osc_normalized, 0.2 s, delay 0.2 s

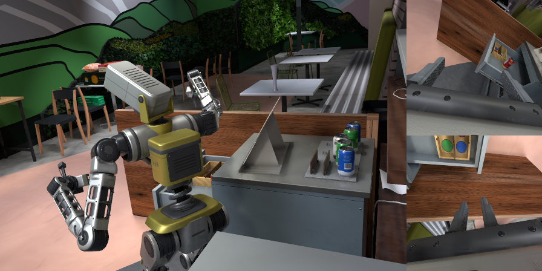R 583 -538 464, 34 -29 -90, 65 76 0, 26. L 337 230 321, 60 -73 -33, -69 -68 25, 110. Base. Camera -1189 594 950, 80 -51 -31, -56 -82 -10

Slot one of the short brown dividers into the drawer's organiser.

[-0.019, -0.017, 0.211, 0.003, 0.003, 0.051, 0.53, 0.000, 0.000, 0.000, 0.000, 0.000, 0.000, -1.00, 0.000, 0.000, 0.000]
